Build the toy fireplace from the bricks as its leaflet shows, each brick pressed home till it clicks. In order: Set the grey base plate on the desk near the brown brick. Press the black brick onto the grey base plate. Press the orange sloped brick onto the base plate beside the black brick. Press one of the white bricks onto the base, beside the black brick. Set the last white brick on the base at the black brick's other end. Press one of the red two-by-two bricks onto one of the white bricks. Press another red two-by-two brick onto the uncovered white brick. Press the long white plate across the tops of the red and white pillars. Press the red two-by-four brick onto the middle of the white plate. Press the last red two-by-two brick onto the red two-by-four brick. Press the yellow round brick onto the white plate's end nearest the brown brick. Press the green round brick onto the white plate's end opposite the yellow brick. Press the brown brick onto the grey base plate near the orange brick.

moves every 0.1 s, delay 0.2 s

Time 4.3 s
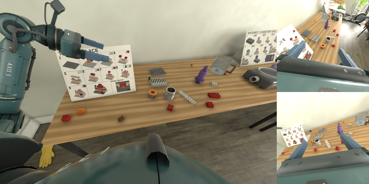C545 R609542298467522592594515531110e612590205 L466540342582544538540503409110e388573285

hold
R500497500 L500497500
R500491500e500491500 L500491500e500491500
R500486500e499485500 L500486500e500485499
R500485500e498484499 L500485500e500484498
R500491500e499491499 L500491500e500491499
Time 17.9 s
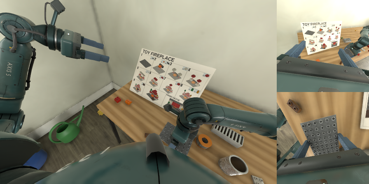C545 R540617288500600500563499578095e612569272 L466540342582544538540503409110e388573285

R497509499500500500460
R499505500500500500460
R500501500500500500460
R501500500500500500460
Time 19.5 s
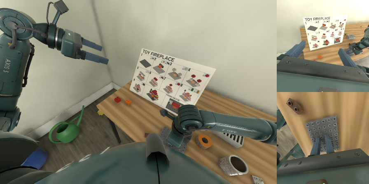C545 R538621288499600500563500578022e612570272 L462544344572557539545505411110e387568286

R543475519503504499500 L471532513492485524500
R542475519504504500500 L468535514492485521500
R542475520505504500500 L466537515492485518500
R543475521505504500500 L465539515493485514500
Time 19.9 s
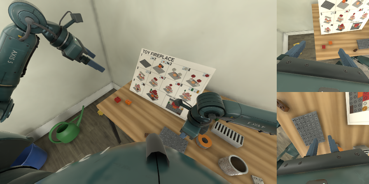C545 R553610295500600504566496575034e622560263 L451556348539582541558513420110e386560290

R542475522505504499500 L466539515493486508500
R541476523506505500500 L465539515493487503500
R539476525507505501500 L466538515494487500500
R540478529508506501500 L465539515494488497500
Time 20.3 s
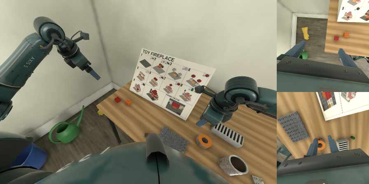C545 R573598305501599513571490570034e630550248 L435574355512593536573516433110e384561287

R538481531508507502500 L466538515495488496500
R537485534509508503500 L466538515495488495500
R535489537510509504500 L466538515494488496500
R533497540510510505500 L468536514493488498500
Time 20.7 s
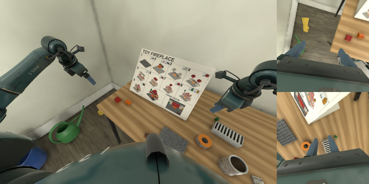C545 R588590315500598522577486562034e632547243 L422589361510595530583509445110e382563283

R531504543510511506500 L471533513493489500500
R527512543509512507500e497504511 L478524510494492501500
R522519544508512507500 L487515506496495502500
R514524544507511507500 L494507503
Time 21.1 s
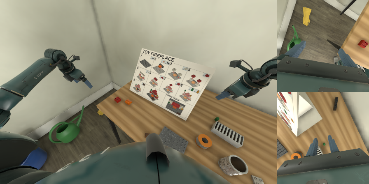C545 R603589334496593537587485546034e632548245 L407605367509597521592500461110e384566284

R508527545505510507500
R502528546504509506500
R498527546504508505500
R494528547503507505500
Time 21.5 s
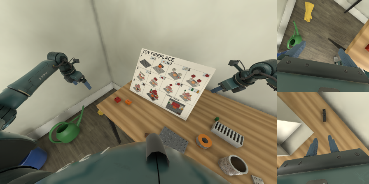C545 R609597351494589545594490533034e629552253 L404608368507598519593501463110e385567285

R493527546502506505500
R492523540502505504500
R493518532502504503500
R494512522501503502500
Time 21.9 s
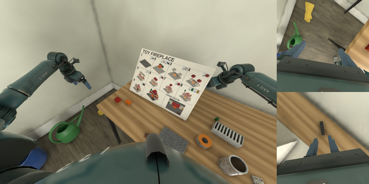C545 R608610372491587549598497522034e616561272 L404608368507598519593501463110e385566285

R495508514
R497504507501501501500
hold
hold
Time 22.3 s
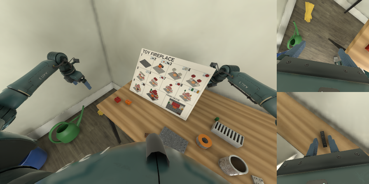C545 R606614380491586550598500518034e611562277 L404608368507598519593501463110e385566285

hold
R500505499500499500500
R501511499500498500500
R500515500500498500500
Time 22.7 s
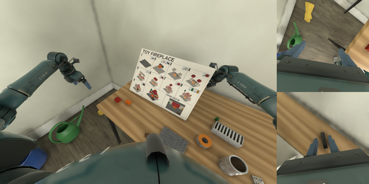C545 R606614381490585551598500518034e610563277 L404608368507598519593501463110e385566285

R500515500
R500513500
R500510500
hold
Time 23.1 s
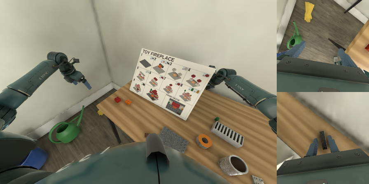C545 R606620380489585551598500520034e609565278 L404608368507598519593501463110e385566285

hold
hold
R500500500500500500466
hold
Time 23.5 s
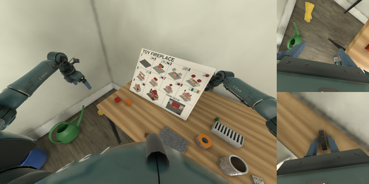C545 R606622380489585551598500520034e609565278 L404608368507598519593501463110e385566285

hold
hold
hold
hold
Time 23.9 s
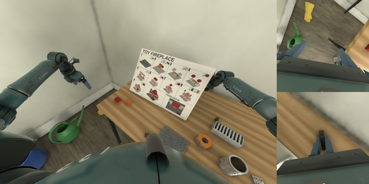C545 R606622380489585551598500520015e609565278 L404608368507598519593501463110e385566285

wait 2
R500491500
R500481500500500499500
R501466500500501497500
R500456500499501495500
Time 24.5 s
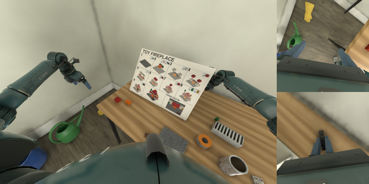C545 R606619380490585551598500520015e610564278 L404608368507598519593501463110e385566285

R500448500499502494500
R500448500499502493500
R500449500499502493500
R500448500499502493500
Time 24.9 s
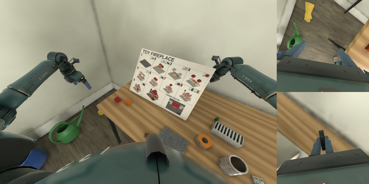C545 R606599380498586551598492518015e613555278 L404608368507598519593501463110e385566285

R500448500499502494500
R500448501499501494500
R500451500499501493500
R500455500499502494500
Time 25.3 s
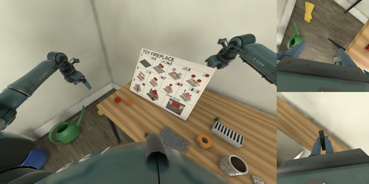C545 R606577380507587549597483515015e612545281 L404608368507598519593501463110e385566285

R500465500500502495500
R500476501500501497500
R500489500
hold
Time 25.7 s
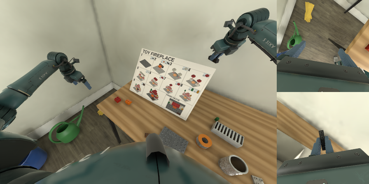C545 R606562380515586549596476513015e610539283 L404608368507598519593501463110e385566285

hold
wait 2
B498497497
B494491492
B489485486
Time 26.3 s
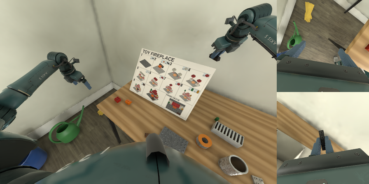C545 R606560380515586549596476513015e610537283 L404608368507598519593501463110e385566285

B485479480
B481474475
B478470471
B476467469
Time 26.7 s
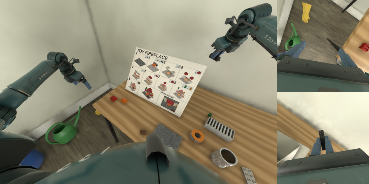C545 R606561380515586548596476513015e609537283 L404608368507598519593501463110e385566285

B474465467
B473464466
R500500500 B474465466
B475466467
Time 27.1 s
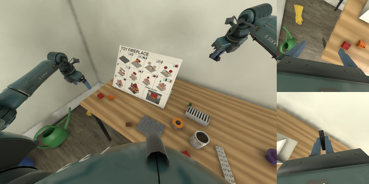C545 R606561380515586549596476513015e612537280 L404608368507598519593501463110e388566285

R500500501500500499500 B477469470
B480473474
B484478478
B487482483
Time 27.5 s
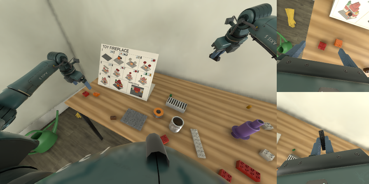C545 R606561380515586549596475513015e611537281 L404608368506598519593501463110e386566285

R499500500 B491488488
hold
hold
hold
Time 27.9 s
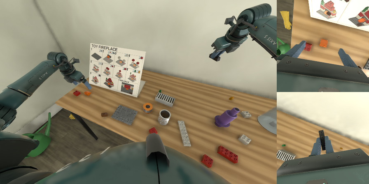C545 R606560380515586549596475513015e609537283 L404608368506598519593501463110e385566286

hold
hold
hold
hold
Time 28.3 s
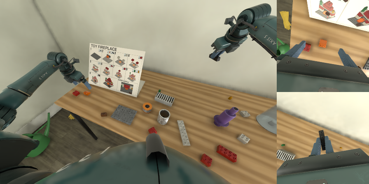C545 R606561380515586549596475513015e609537283 L404608368507598519593501463110e385566285

R484507493498497501500
R467514485497493501500
R457519481496491501500
R455520480495490501500
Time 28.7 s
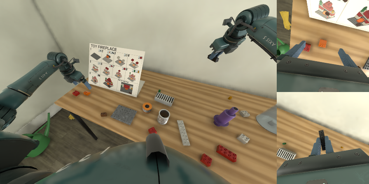C545 R601562378513587548596476517015e609538283 L404608368507598519593501463110e385566285

R455520479495490501500
R454520479496490501500
R455520479496491501500
R453521480496490501500
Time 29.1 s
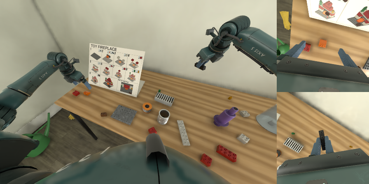C545 R580571369506590544592478533015e611543281 L404608368507598519593501463110e385566285

R454520480495490500500
R454520480496490500500
R454520479496490500500
R454520479496491500500
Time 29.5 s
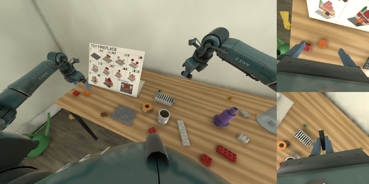C545 R561580360500592538586481547015e609547283 L404608368507598519593501463110e385566285

R454519480497490500500
R454520480498490500500
R455519480499490501500
R454520479499490502500
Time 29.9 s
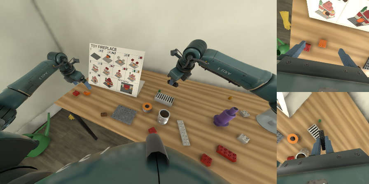C545 R542588351495594534579483559015e603551288 L404608368507598519593501463110e385566285

R454520480500490502500
R454520480500490503500
R455519480499490503500
R454519479499490504500
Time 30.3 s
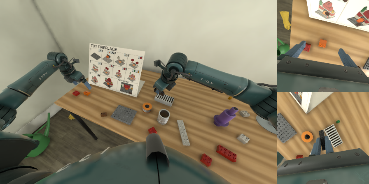C545 R522597343488594532569485570015e595557291 L404608368507598519593501463110e385566285

R454520480500489505500
R455520480500489506500
R455519480499489507500
R454519479499489508500
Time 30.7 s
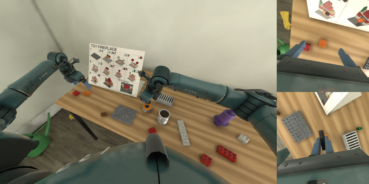C545 R503605334477593529559490580015e586563294 L404608368507598519593501463110e385566285

R454520479500489509500
R456519480500490510500
R463516483500491509500
R470512487500493507500
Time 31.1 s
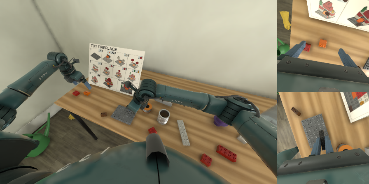C545 R484613325461589523546497589015e578571294 L404608368507598519593501463110e385566285

R480509492500495505500
R487506494500497504500
R495505497
R499505499
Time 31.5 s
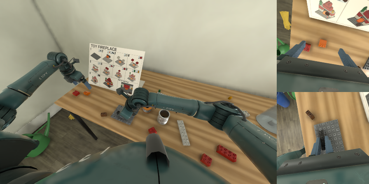C545 R474618321453586520539500592015e573576293 L404608368507598519593501463110e385566285

hold
hold
hold
R501501501
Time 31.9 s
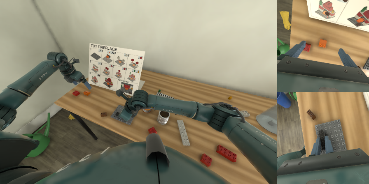C545 R474619321452585520539501592015e573577292 L404608368507598519593501463110e385566285

hold
hold
R500501500
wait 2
R500504499
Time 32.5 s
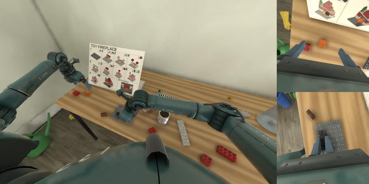C545 R474619321452586520539501592015e573577292 L404608368507598519593501463110e385566285

R500508498
R500510499
R500513500
R500512500
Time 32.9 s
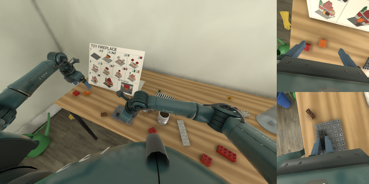C545 R474621321452585520539500592015e574578292 L404608368507598519593501463110e385566285

hold
R501507500
R501503500
R501502500
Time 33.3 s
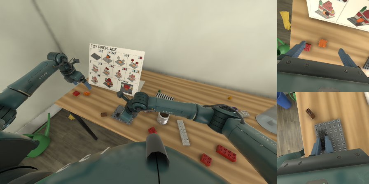C545 R474621321451585521539500592015e574578292 L404608368507598519593501463110e385567286

hold
hold
hold
R501501500499500499520
R501500500
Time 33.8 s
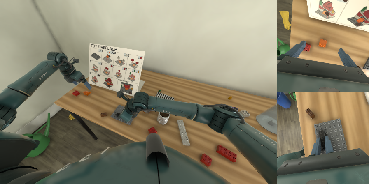C545 R474621321451585520539500592015e574578292 L404608368507598519593501463110e385566285

hold
hold
hold
hold
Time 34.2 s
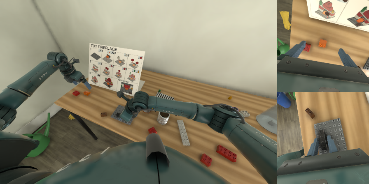C545 R475621321452585520539501592035e574578292 L404608368507598519593501463110e385566285

hold
R500490500 L500508500500499500460
R501479500500501499500 L501516500500499500460
R509474502499505496500 L501519500500499500460
R518475504498510493500 L501516500500499500460
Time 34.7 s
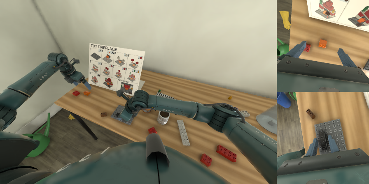C545 R475617321452586520539500592035e574576293 L404611368506598519593501464097e385567285

R525476506498513492500 L501510500500500500462
R527476506498514492500 L500503500500500500500
R529476506497515493500 L500500500
R530476507497516495500e511480504
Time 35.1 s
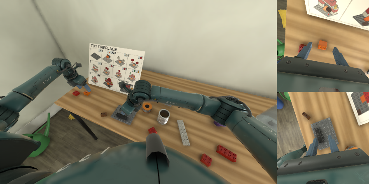C545 R484606323465591524554498584035e576569296 L405615368506598519594501465061e386569285

R533477508498516496500e516482501
R536476508498516497500
R537477507498516499500
R538477509498517500500
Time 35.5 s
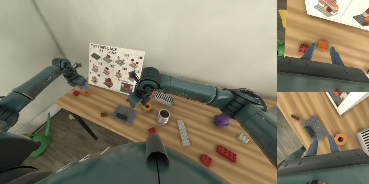C545 R498596326477593528572497569035e582562296 L405615368506598519594501465050e386569285

R538477509498517500500
R538476509499517501500
R538476508500517502500
R538475508501517502500
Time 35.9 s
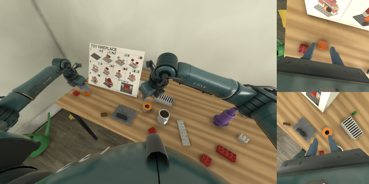C545 R512588329483594530585499552035e589558294 L405616368506598519594501465050e386569285

R536476508501516501500
R533478507501515500500
R525483505501511499500
R516489504500507499500
